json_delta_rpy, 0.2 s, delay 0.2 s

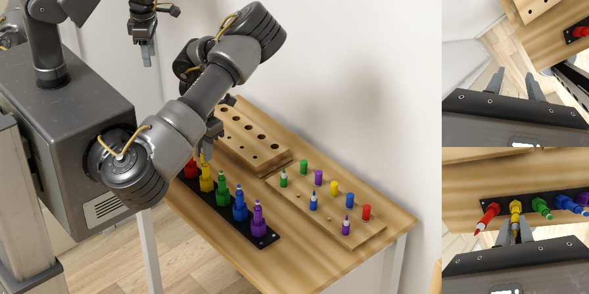R 395 10 124, 0 0 -100, 14 -99 0, 18. L 451 336 231, 1 0 -100, -68 -73 0, 45. Base. Camera -373 -1194 1316, 44 64 -64, 80 -59 -5

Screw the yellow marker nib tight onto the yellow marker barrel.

{"right": {"position": {"x": 0.3, "y": 0.5, "z": -1.1}, "rotation": {"roll": 0.0, "pitch": 0.0, "yaw": -9.0}, "grip": 0.11}}
